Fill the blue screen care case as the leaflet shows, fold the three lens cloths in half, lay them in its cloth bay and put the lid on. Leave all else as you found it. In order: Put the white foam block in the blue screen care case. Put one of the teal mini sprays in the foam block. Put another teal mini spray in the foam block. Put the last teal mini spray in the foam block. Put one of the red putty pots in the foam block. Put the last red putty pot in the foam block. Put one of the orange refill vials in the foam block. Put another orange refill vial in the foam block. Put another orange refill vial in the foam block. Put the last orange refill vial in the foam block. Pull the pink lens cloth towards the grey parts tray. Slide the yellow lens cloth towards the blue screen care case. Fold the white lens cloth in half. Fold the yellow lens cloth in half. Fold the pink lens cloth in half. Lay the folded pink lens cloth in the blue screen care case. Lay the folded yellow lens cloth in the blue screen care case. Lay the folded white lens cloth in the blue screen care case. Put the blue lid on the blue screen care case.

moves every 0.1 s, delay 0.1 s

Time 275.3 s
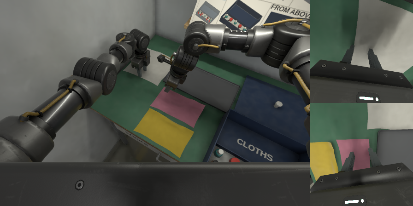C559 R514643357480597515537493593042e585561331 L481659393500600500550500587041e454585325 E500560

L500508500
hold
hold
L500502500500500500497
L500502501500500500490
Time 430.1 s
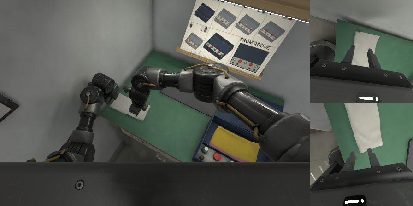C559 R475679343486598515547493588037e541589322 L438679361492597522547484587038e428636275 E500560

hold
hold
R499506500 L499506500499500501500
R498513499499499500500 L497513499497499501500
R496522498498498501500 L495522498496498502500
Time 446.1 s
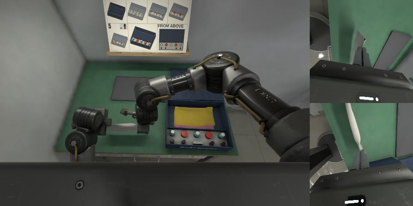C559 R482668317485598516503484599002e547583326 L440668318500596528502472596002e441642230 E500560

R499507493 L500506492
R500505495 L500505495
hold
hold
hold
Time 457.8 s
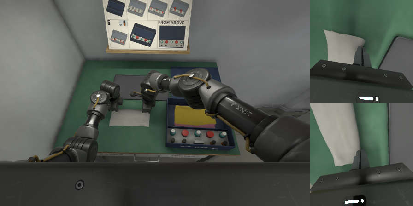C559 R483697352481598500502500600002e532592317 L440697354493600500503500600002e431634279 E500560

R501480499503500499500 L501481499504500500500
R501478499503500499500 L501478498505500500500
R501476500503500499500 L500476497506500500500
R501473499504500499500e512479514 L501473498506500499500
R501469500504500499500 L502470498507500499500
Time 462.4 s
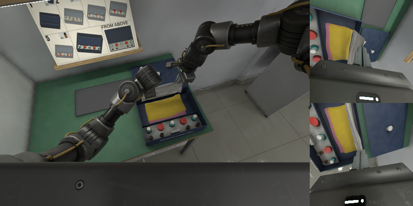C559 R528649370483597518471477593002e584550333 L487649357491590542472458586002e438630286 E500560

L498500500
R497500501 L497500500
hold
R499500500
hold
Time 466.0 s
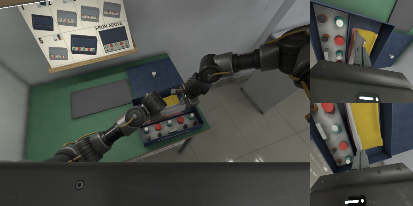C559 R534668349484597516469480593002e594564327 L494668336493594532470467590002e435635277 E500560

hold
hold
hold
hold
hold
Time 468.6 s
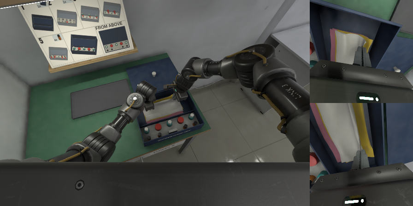C559 R527689369485598512469483594002e572580328 L487689357498598518470482594002e447632281 E500560

R496510511 L496509511
R498505507 L498505506
hold
hold
R501500499500500499500
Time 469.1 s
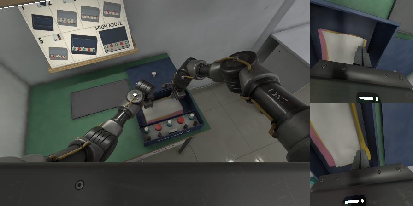C559 R526693374485598512469484594002e564584327 L486693361498599516470484594002e449630284 E500560

hold
R500500500
hold
R499500501500500500512 L500500501500500500512
R499501502 L499501502
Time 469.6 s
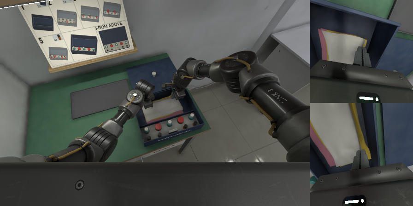C559 R526693374486598512469484594002e564584327 L486693361498599516470484594002e449630284 E500560

R499502503500500500514 L499502504500500500514
R499503503 L499503504
R498502503 L499501504
R499500503 L499500503
R499496503501500500500 L499496502
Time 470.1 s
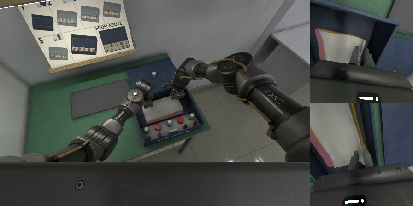C559 R525694375486598511469485594016e561585326 L485694362498599516470484594016e449629286 E500560

R500491502502501501500 L500491501501500500500
R500487501 L500487500502500500500
R501485500502500501500 L500486500503500501500
R500484498501500500505 L500484498502500501505
R502481497499500499500 L500482497502500501500
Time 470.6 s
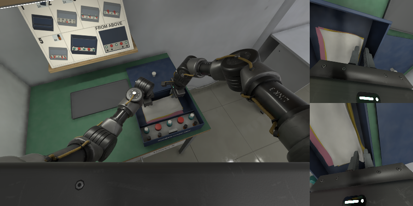C559 R525690376485598514470482594016e565582328 L485690363498598518470482594016e448630285 E500560

R502477494497500498509 L500478494502499501509
R504472492495500497500e505474508 L501473491502499501500
R504470491495500496503 L502470490502500501504
R504471491495500496500 L502471490502500501500
R504475492495500497500 L501475492502500501500
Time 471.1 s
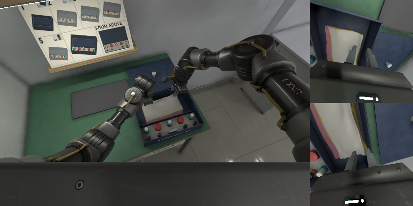C559 R527679373488599510469487594028e569572331 L486679360497598522470478593029e445632283 E500560

R503481494496500498500 L501482494
R502489497 L501489497501500500500
R501495499 L501495499
R500499499499500500503
hold
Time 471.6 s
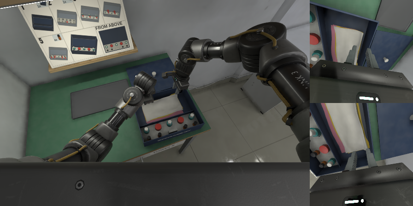C559 R528671371491599505469492595028e570566332 L486671357496597524470476592029e443632282 E500560

hold
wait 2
R501500500
R502500500 B500500501
R502500499500501500500 L498500499 B500500503
R502500499 L496500499 B501500505
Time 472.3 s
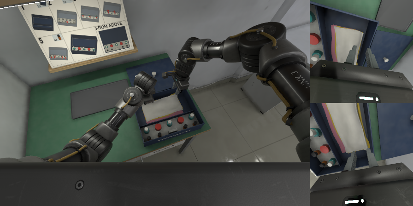C559 R528671371491600504469493595031e570566332 L486671357496597524470476592029e443632282 E500560

R503500498 L495500499500499500500 B501500508
R504500498 L495500500 B502500509
R506500497500501500500 L495500500500499500500 B502500510
R508499496500502500500 L496500500 B502500512
R511500495500502500500 L496500499500499500500 B501500514
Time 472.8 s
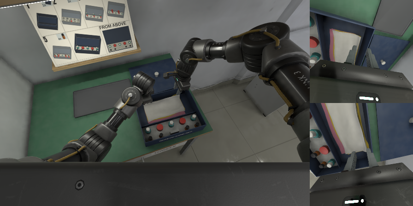C559 R530671370491600505470493595031e573566332 L484671357496597524469476592029e443633282 E500560

R512499494500502500500 L496500499 B502500515
R514500494500503500500 L496500499500499500500 B502500516
R515500493500503500500 L497500500 B503500517
R517500493500503500500 L497500500 B503500519
R518500492500504500500 L497500499500499500500 B503500520
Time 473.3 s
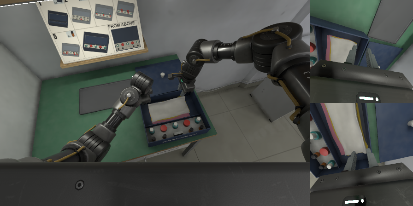C559 R536671367491599505474493596031e579565331 L483671357496597524468476591029e442633281 E500560

R519500491500504500500 L496500499 B503500521
R520500489500504500500 B503500522
R522499489500504500500e522495495 L497499499 B504500523
R523500489500505500500 L498500500500499500500 B504500524
R523500488500505500500 L498500500 B504500524
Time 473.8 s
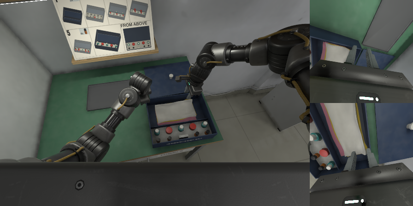C559 R545671363492599506480493598031e590564329 L481671357495597524467476591029e441633281 E500560

R524500487499505500500 L498500500 B503500525
R524500486500505500500 B503500525
R525499485500505500500 L498500499 B504500526
R525500484500505500500 B504500526
R525500485499505500500 B504500526
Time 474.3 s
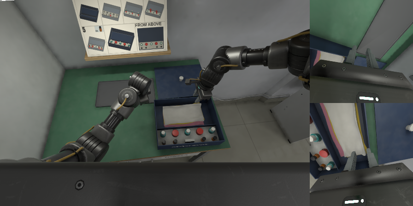C559 R556670357492599507488492599031e601563325 L480671357495597524466476591029e440633281 E500560

R525501484499506500500 B504500526
R525500483500506500500 L499499500 B504500526
R525500482500505500500e523496487 B504500526
R525499482500505500500 L500499499 B504500525
R524499482500505500500 L501500500 B504500525
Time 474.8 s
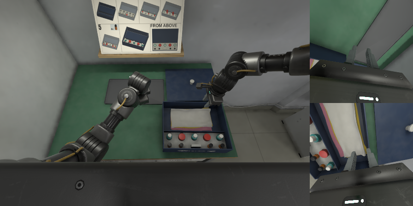C559 R568671349493599507497493600031e613563318 L480670357495597524466476591029e440633280 E500560

R523500482500506500500 L502500500 B503500524
R522501482500506500500 B503500524
R522500482500505500500 L502500500 B503500522
R521500482500505500500 L502500500 B503500521
R520500482500505500500 L502500500 B503500520
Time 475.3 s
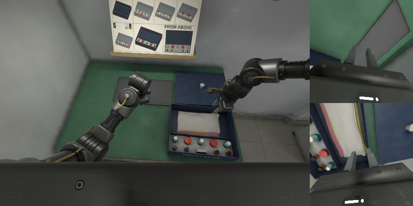C559 R579670341493599508506493600031e624562311 L480670357495597524466476591029e440633280 E500560

R518500483499505500500 L502500500500501500500 B503500519
R517500483499504500500 L502500500 B503500518
R516500484500504500500 L503500501 B503500517
R515500485500504500500 L503500500 B502500515
R514499486500504500500 L503500500500501500500 B502500514
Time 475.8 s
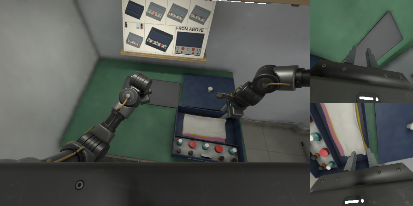C559 R587670332494600508514493599031e632561303 L482671357495597524467476591029e441633281 E500560

R513500487500503500500e510496489 L503500500 B502500512
R511500487500503500500 L503500500 B502500511
R510500490 L504500501500501500500 B501500509
R509500491500502500500 L504500500 B501500508
R508500492500502500500 L504499500500501500500 B501500505
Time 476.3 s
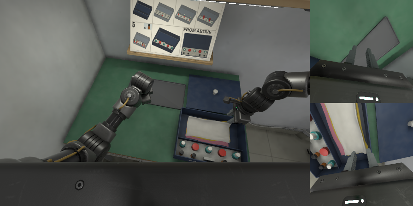C559 R593671326494600508519493598031e637560297 L483671357495597524468476592029e442633281 E500560

R506500493500502500500 L504499500 B501500504
R505499495500502500500 L504500501500501500500
R503499496 L504500501
R503500497 L504500500500501500500
R502500498 L504499500
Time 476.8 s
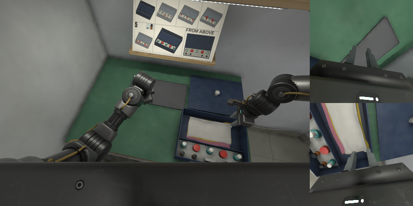C559 R596670323495600508522493597031e640560293 L485671357496597524469476592029e443632282 E500560

hold
hold
hold
L499499499501502501500
L498499497502504501503
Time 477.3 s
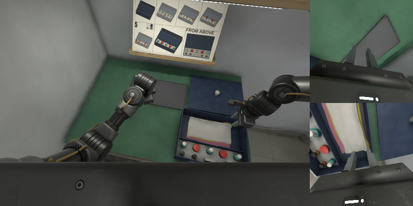C559 R597671323494600508522493597031e640560293 L486670357496597524470476592029e443632282 E500560

L496498495503508502500
L495497494503510503504
L493496492504513505500
L493496491505515505500
L492496490506516505500
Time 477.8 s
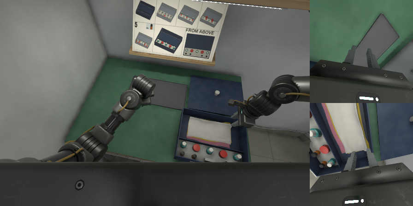C559 R597671323494599508522493597031e640560293 L484669355495595530485470594033e439633280 E500560

L492495491506516505504
L492495490506517505500
L493495490505517505500
L493496490505517505500
L493496491506516506504
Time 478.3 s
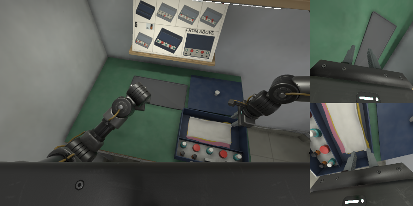C559 R597671323494599508522493597031e640560293 L481667350497592540514461591037e429636276 E500560

L494496490506517506500
L495495491506517505500
L497497490505516505500
L499497491506516505503
L501498491506516505500
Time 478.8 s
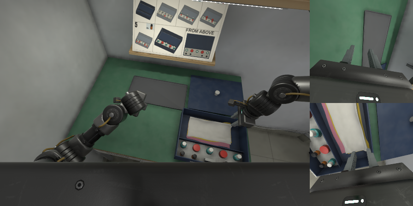C559 R597671323495600508522493597031e640560293 L479665346501587549541455579044e419636273 E500560

L501498491506517505500
L501498491506517505500
L501497491506517505503
L501497490506517505500
L501498490506517505500
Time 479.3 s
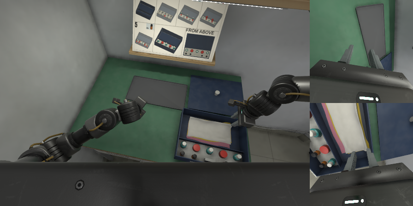C559 R597671323495600508522493597031e640560293 L479664342508582557564452560047e407632275 E500560

L502498490506517504500
L502498490506517504504
L502498489505517505500e476470532
L502499489505517505500e479463538
L503499490505517505500e485459542
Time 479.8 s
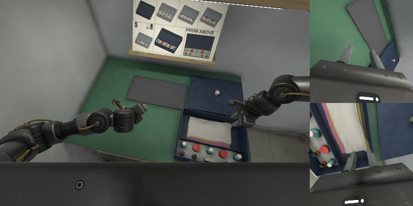C559 R597671323495600508522493597031e640560293 L480663337518577561581453534051e395621287 E500560

L503499489506517505503e490455544
L502499489506517505500e497456542
L501499488506517505500e503459537
L501499488506517505500e508468530
L502499488506517504503e508482517
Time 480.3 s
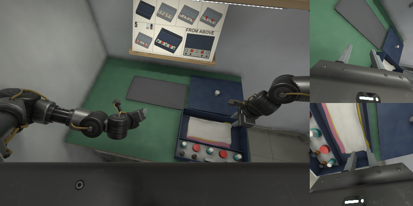C559 R597671323495600508522493597031e640560293 L481662332529573562591458506054e391600307 E500560

L503500489507516504500e502498503
L505499489507516503500e496509491
L505499489508516503500e492514485
L505499489508517502500e488514482
L505499490508517502500e486512481
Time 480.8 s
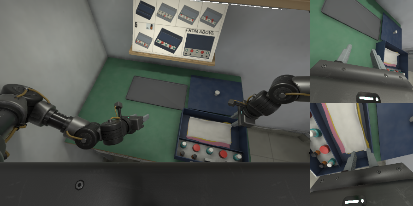C559 R597671323494599508522493597031e640560293 L483661326542568560591465477057e391599309 E500560

L506499489508517502504e486510482
L506499489508516502500
L506500488508517502505
L506500489508517502500e491498495
L506500489508517503500e490500492
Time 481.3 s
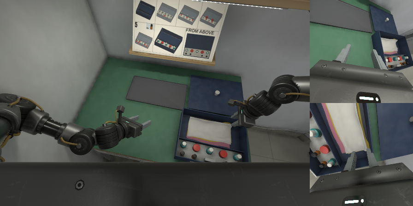C559 R597670323495599508522493597031e640560293 L485661321556562555581473449062e386602302 E500560

L506500488507516503500
L503500488507515502500
L500499489506514501500
R496498500 L497500492505511501500
L494500496504508501500
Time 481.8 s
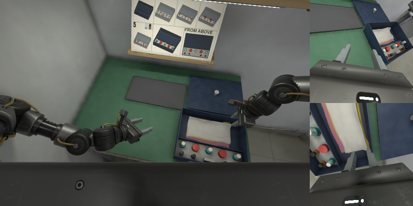C559 R596671323494599508522493597031e638560293 L488660316566558547566482427062e380601301 E500560

R494497500 L494501500500500499500 B500500500
R495498500
hold
L494501500
hold
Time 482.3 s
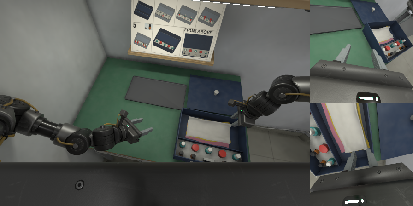C559 R596671323494599508522493597031e638560293 L488661316567558547566483427062e380601301 E500560

L496500500
L499500500
L502500499
L505500499
hold
L498500501e500497503
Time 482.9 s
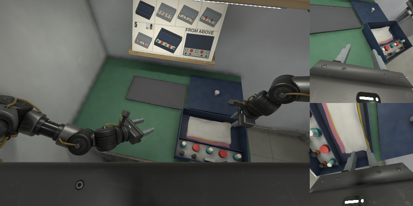C559 R597671323494599508522493597031e640560293 L491661315567558547566482427062e384602301 E500560

Le503490511
Le510485520
Le518484525
L499501501e521484525
Le523484525
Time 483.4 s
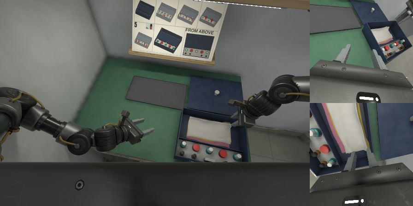C559 R597670323495599508522493597031e640560293 L490660315567558547566482427062e388598307 E500560

Le521487521
L500500500
R500499500
hold
hold
